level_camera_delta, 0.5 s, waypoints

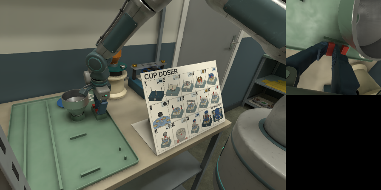R -164 439 603, -10 98 16, -53 -19 83, 17. Base. Camera 483, 4 50 86, 100 -8 0

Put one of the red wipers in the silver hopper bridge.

R499439501500500500483 B500500500
